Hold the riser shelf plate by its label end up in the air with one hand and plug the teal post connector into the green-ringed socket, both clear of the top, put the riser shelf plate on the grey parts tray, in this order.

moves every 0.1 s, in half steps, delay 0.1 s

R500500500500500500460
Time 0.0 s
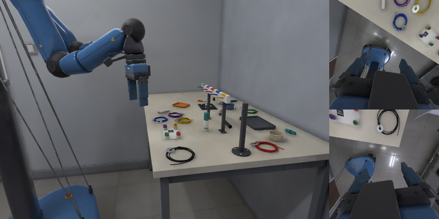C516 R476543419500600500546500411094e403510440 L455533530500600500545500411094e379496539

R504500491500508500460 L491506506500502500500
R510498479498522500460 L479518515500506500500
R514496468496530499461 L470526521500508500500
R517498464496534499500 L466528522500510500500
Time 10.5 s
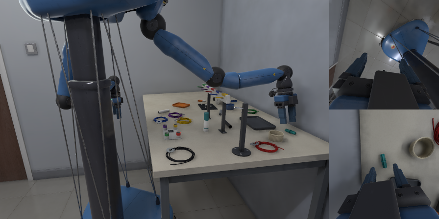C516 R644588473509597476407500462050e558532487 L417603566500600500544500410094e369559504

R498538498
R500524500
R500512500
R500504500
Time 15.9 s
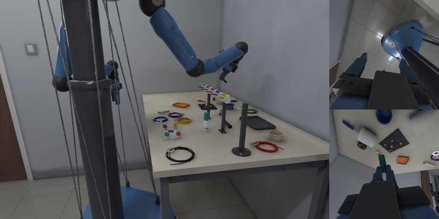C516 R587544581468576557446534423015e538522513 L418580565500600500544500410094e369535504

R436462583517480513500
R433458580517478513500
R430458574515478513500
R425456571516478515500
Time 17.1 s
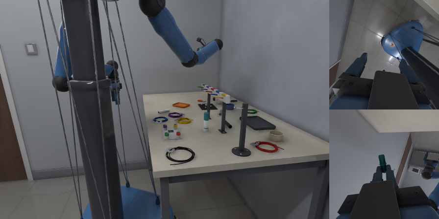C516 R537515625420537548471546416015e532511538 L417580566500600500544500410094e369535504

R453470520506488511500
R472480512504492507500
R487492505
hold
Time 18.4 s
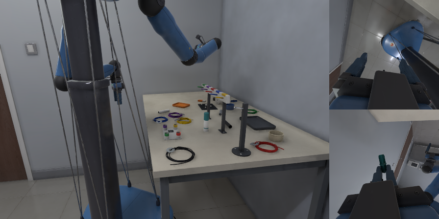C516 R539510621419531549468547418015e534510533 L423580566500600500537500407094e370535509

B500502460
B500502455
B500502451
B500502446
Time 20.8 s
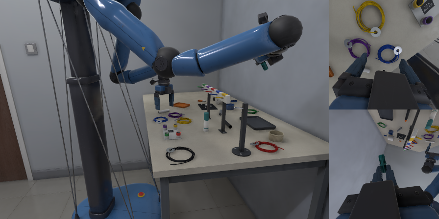C516 R582510426527531591412547509015e494510406 L500580524500600500420500440094e431535560

B500503428
B501503431
B501503435
B500503439
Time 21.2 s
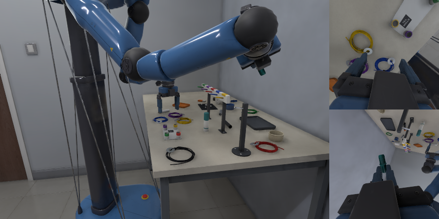C516 R565510398544531584416547526015e479510397 L504580510500600500410500457094e442535560

B500502443
B500502447
B500502451
B500502456
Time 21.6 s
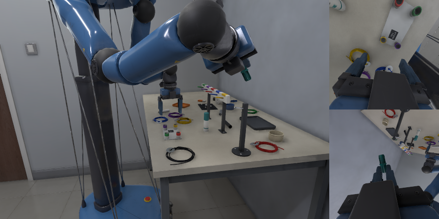C516 R544510374560531574423547542015e456510390 L505580496500600500403500476094e456535556

B501502460
B500502466
B500501471
B500501476
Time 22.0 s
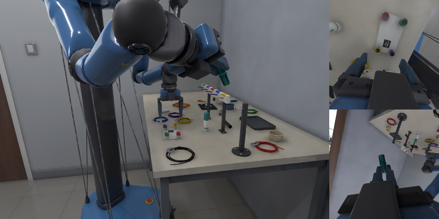C516 R529510362568531566428547551015e445510388 L505580488500600500401500487094e462535553

B500501481
B500501487
B500500493
hold
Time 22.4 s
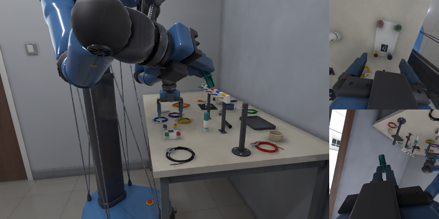C516 R521510357572531562431547555015e440510388 L504580484500600500400500492094e465535552

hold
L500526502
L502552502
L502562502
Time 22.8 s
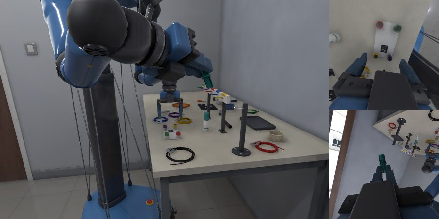C516 R521510357572531562431547555015e440510388 L504584484500600500400500493094e464535553

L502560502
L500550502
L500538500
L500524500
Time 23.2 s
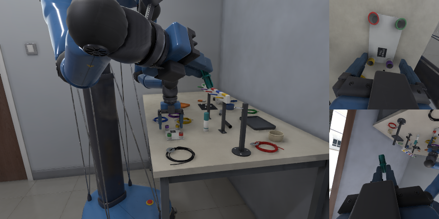C516 R521510357572531562431547555015e440510388 L505596484500600500400500492094e464535553

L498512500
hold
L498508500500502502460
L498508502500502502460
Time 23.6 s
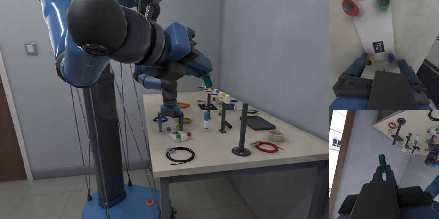C516 R521510357572531562431548555015e440509388 L505598484501600500400501492094e464535553

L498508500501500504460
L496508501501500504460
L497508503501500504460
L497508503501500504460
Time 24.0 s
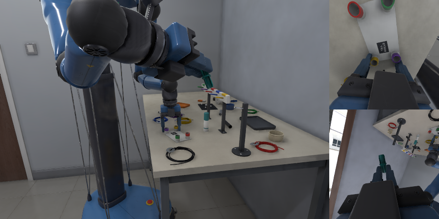C516 R521510357572531562431547555015e440510388 L505598484502600500400502493055e464535553

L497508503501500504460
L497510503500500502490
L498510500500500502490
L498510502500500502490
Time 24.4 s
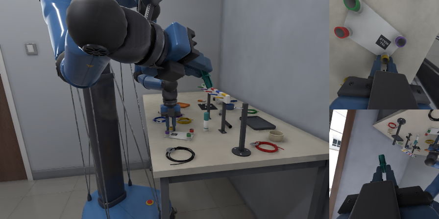C516 R521510357572531562431548555015e440510388 L505598484501600499400501493019e464535553

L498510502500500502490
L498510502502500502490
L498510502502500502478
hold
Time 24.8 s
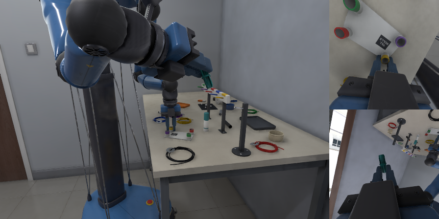C516 R521510357572531562431547555015e440510388 L505598484500600499400500493019e464535553

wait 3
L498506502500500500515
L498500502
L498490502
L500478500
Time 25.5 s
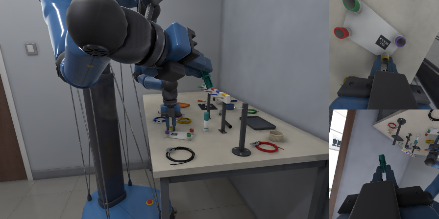C516 R521510357572531562431547555015e440510388 L505597484500600500400500493019e464535553

L500464498500498500500
L500456498500494500540
L501464496500484500540
L502476491500474500540
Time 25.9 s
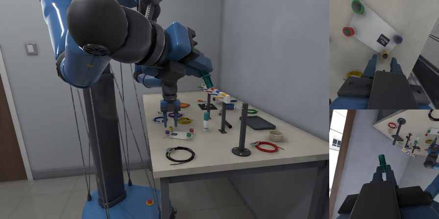C516 R521510357572531562431547555015e440510388 L505590484500600500401500489055e464535553

L501486487500470502532
L501490487500466502500
L502492489502464500500
L501490487500464500500
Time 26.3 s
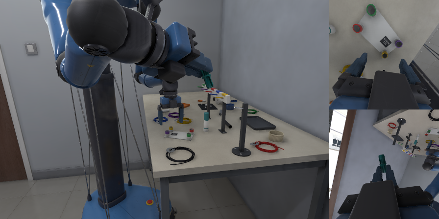C516 R521510357572531562431547555015e440510388 L505586481500600500406500465094e466536550

L501492487500466500500
L502492489500466500500
L501492487500464500500
L503490487500464500500
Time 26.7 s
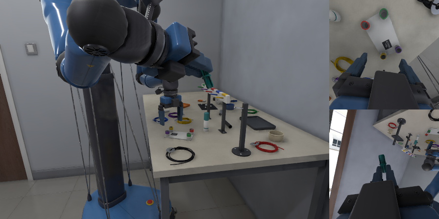C516 R521510357572531562431547555015e440510388 L506584479500600500419500441094e468537548

L501490487500466500500
L501492487500466500500
L501492487500464500500
L502492489500464500500
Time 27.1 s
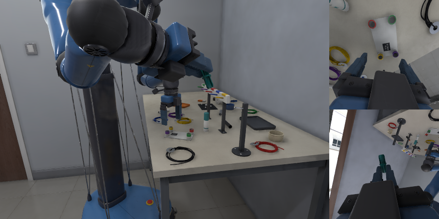C516 R521510357572531562431547555015e440510388 L506583476500600500439500421094e470538545

L502490489500466500500
L501490487500468500500
L502494489500474500500
L501498496500484500500
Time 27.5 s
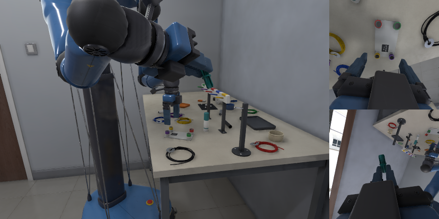C516 R521510357572531562431547555015e440510388 L507581473500600500461500408094e472539543

L500498498500492500500
hold
hold
hold
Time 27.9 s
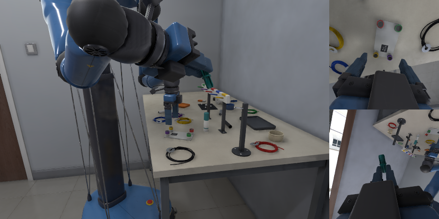C516 R521510357572531562431547555015e440510388 L507580473500600500466500406094e472539543

L500526502498502500500
L503552503
L501560504500502500500
L500558502500502500500
